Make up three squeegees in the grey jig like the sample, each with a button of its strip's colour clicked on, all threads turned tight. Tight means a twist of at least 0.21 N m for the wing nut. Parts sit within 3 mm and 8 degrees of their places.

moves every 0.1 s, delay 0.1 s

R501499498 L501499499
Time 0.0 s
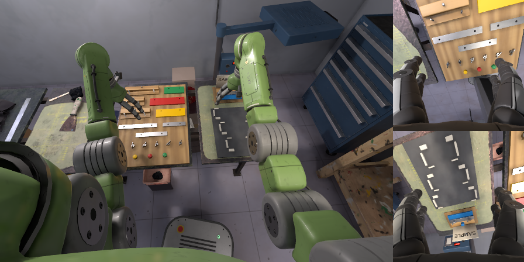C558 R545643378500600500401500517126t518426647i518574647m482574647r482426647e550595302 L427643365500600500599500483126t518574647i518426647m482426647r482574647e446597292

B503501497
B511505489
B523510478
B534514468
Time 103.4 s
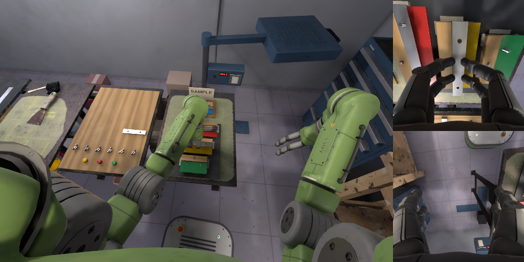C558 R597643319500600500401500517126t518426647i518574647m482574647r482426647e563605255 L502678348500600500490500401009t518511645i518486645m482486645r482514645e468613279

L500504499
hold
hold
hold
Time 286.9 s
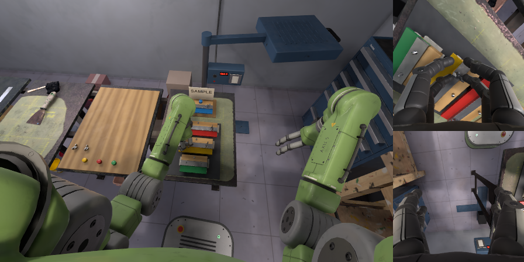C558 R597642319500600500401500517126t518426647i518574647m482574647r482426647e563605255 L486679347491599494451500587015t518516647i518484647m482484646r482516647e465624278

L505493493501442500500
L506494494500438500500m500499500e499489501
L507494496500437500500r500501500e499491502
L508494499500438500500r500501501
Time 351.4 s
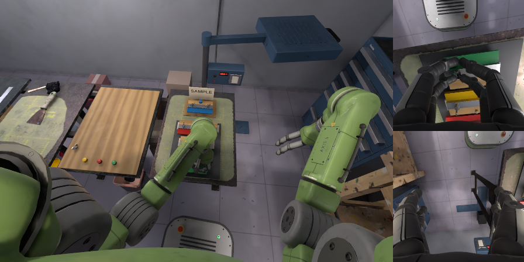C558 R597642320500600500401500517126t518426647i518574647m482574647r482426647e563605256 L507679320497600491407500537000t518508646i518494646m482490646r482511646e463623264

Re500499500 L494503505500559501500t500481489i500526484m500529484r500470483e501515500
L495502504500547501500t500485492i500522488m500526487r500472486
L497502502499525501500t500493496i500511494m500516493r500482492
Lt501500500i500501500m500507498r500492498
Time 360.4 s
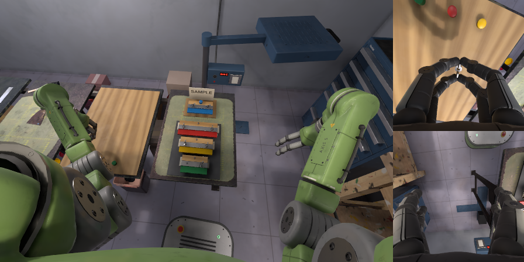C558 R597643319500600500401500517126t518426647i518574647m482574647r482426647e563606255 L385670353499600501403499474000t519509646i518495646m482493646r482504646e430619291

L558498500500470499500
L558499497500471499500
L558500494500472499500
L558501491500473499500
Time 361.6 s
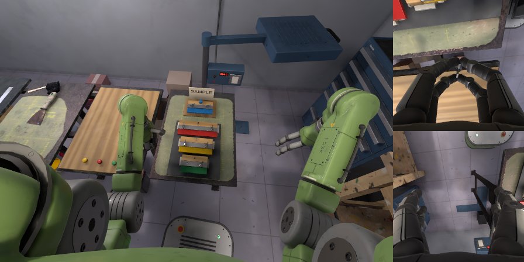C558 R597643319500600500401500517126t518426647i518574647m482574647r482426647e563605255 L454670341499600501481500402000t519509646i518495646m482493646r482504646e456619265

L550507471499472499500i501509496
L546507471499474499500i501509496
L541506473500476499500i501509496e497499485
L532505478500481499500i501509496
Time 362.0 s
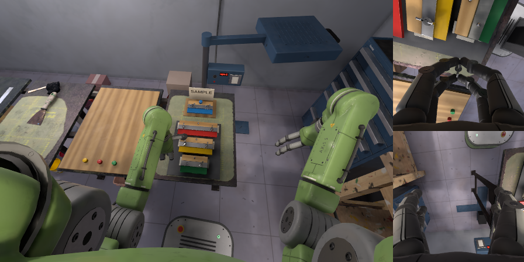C558 R597643319500600500401500517126t518426647i518574647m482574647r482426647e563606255 L474673330499600500519500402000t519509646i518495646m482493646r482504646e457617255

L524504483500487499500i502509496
L516503489500492499500i502509496
L509502492499495499500t499496499i502506498m500507497r500493497
Li502506498
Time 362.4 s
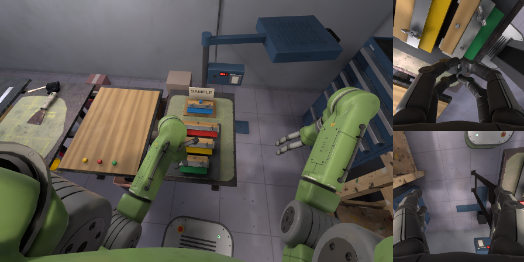C558 R597642320500600500401500517126t518426647i518574647m482574647r482426647e563605255 L485675323499600501538501408000t519509646i518495646m482493646r482504646e455617252

L501500498i502506497
Lt500495498i502506497
Li502506497
Li502506498
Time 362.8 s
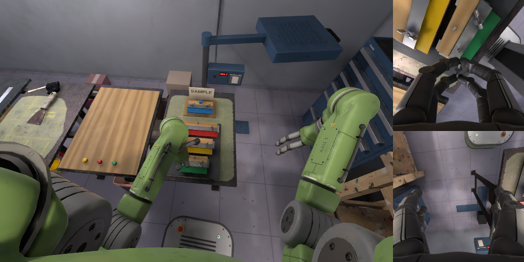C558 R597642320500600500401500517126t518426647i518574647m482574647r482426647e563605255 L486675322500600500540500408000t518510646i518494646m482492646r482504646e455617252

Li502506498
L499500499i502506497
L498500499i502506497
Li502506497
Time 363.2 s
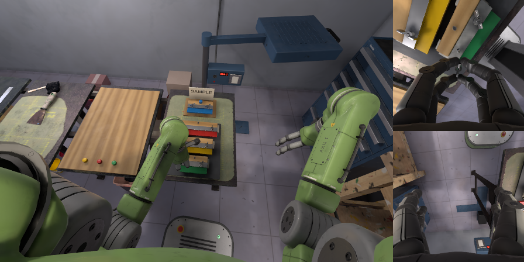C558 R597642320500600500401500517126t518426647i518574647m482574647r482426647e563605255 L486675322500600500540500408000t518510646i518494646m482492646r482504646e455617252

Li502506498
Li502506498
Li502506497
L503500501i502506497
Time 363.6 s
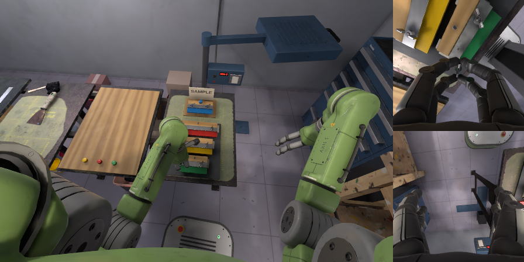C558 R597642320500600500401500517126t518426647i518574647m482574647r482426647e563605255 L485675322500600500540500408000t518510646i518494646m482492646r482504646e455617252

L510501504i502506497
L514502505i502506497
L513503504i502506498
L510503503i502506498
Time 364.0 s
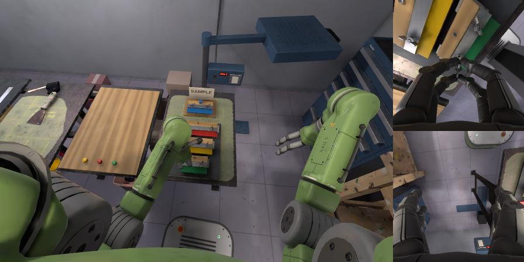C558 R597642320500600500401500517126t518426647i518574647m482574647r482426647e563605255 L489676324500600500540500408000t518510646i518494646m482492646r482504646e456617254

L507503502i502506498
L504503501i502506497
L501504500i502506497
L499504499i502506497
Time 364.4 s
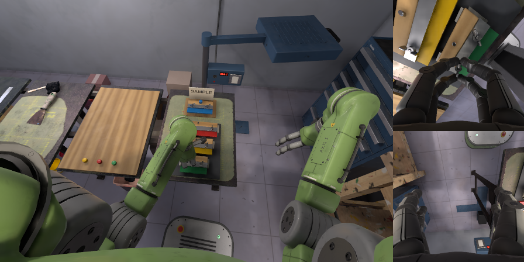C558 R597642319500600500401500517126t518426647i518574647m482574647r482426647e563605255 L492677325500600500540500408000t518510646i518494646m482492646r482504646e457617256

L498504499i502506497
L498503499i502506497
L499503499i502506498
L500502499i502506498
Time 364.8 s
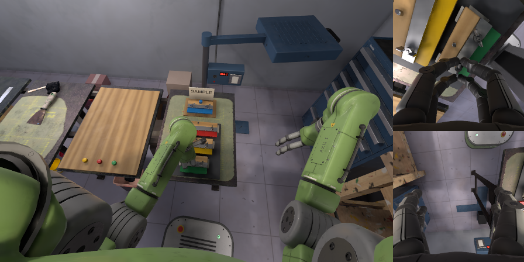C558 R597642319500600500401500517126t518426647i518574647m482574647r482426647e563605255 L492679325500600500540500408000t518510646i518494646m482492646r482504646e457618256

L500501499i502506498
Li502506497
Li502506497
Li502506497
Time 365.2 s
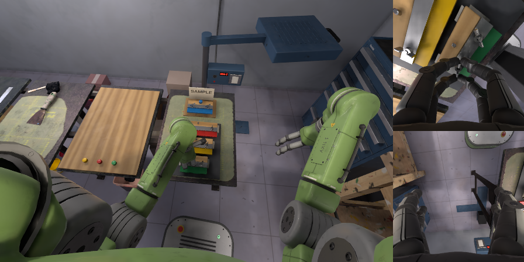C558 R597642319500600500401500517126t518426647i518574647m482574647r482426647e563605255 L492680325500600500540500408000t518510646i518494646m482492646r482504646e457618256

L499500499i502506497
L499502499i502506497
L500503499i502505498
L500503499i502505498
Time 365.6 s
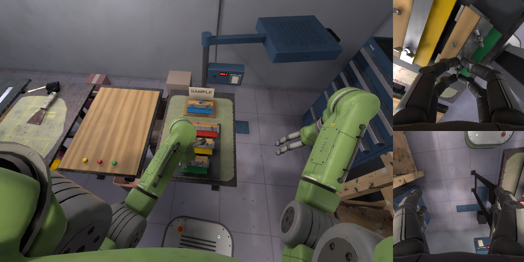C558 R597642319500600500401500517126t518426647i518574647m482574647r482426647e563605255 L492680325500600500540500408000t518510646i518494646m482492646r482504646e457618256

L500503499500512500500t500494497i502506497m500508496
L500502500500535500500i502507497m500510496r500491496
L500502500500553500500t500493497i502509496r500491496
L500502500500560500500i502510495r500490495
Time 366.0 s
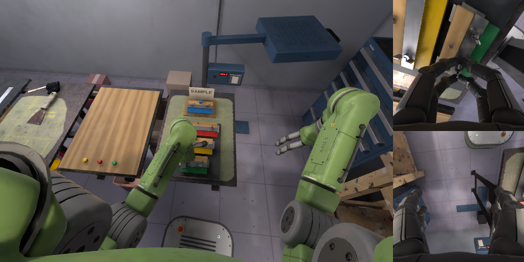C558 R597642320500600500401500517126t518426647i518574647m482574647r482426647e563605256 L492681325500600500520500402000t519509645i518494646m482493646r482504646e458619257

L500502500500561500500i502510495m500510495
L500502500500561500500i503510496
L501501500500561500500i503509496m500509496e501511502
L501501500500561500500i503509497m500510496
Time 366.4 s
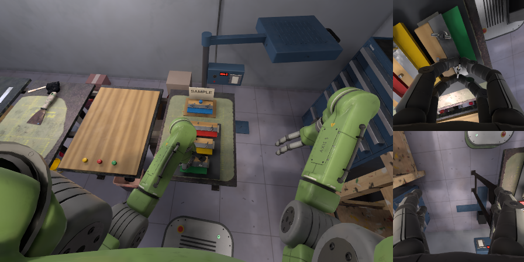C558 R597642320500600500401500517126t518426647i518574647m482574647r482426647e563605255 L492681326500600500439500421000t519509645i518494645m482494645r482504646e458622257

L501502499500561500500i503509496
L501501499500561500500i503509496
L501502499500561500500t499494498i503510496
L501502499500561501500i503510496
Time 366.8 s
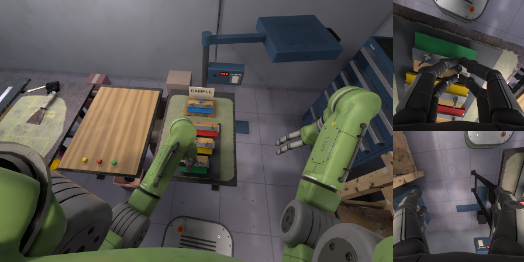C558 R597642320500600500401500517126t518426647i518574647m482574647r482426647e563605255 L493680326500600500400500494000t519509645i518494646m482494646r482505646e458625257

L501501498500561500500i503510496
L500501498500561500500i503509496
L500502498500561500500i503509496
L500502498500561500500i503509496
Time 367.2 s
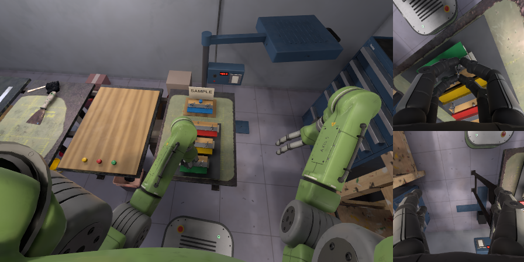C558 R597642320500600500401500517126t518426647i518574647m482574647r482426647e563605255 L493680325500600500431500572000t518509646i518494646m482494646r482505646e458628258

L500502498500549500500i503509496
L500502498500525500500i503510496
L500501499500508500500i503509496
Li503509496
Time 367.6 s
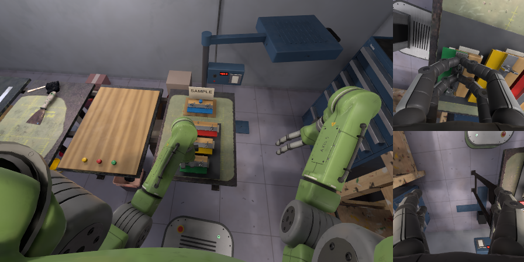C558 R597642320500600500401500517126t518426647i518574647m482574647r482426647e563605256 L493680325500600500488500599000t518509646i518494646m482494646r482504646e458630258

Li503509496
Lt500497499i502505498m500505498r500494498
Lt500501500i500501500m500501500r500499500
L500500499i500499500m500499500r500502500
Re500499500 L499498499t500502500i500499500m500498500r500502500e500504500
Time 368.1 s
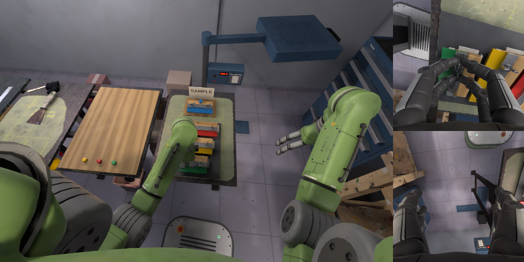C558 R597642320500600500401500517126t518426647i518574647m482574647r482426647e563605255 L493680325500600500489500599001t518510646i518493646m482493646r482505646e458630258

L499495499500487499500t500502500i500498500m500497500r500503500
L498490499500463500500t500502500i500497500m500496500r500503500
L497487498500445501500t500504500i500494500m500493500r500508500
L497488496499439502500t500504500i500494500m500493500
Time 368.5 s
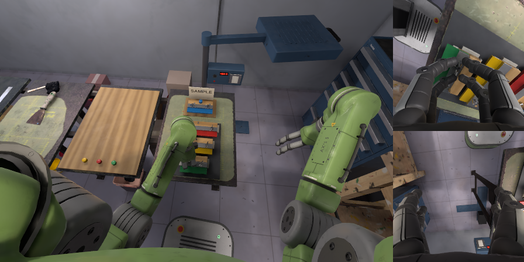C558 R597642319500600500401500517126t518426647i518574647m482574647r482426647e563605255 L493678325500600500457500590007t518513646i518491646m482489646r482508646e458630258

L498491494497438502500m500495500
L499495493496437502500t500500501m500499500
L502498494496437501500t500499500r500502500
L504500494496438500500i500499500
